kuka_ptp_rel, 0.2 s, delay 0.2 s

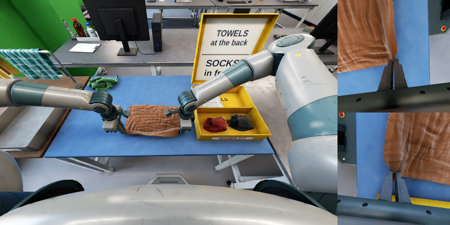R joints 94 22 -121 126 -105 65 17, 427 -79 56, 0 0 -100, 100 0 0, 8. L joints 90 54 -118 134 -110 71 -7, 418 264 61, 1 0 -100, -100 0 -1, 5. Torso joints 741. Base. Head 0 54. Camera 128 1 656, 58 0 -81, 0 -100 0

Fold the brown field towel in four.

R: PTP_REL {A1 0.76, A2 0.25, A3 0.74, A4 -3.55, A5 4.90, A6 0.14, A7 -5.56}
R: GRIP(5.8)
L: PTP_REL {A1 1.32, A2 -1.51, A3 0.55, A4 -4.33, A5 4.78, A6 0.71, A7 -4.09}
L: GRIP(3.5)
SET_torso({t1 1.8})
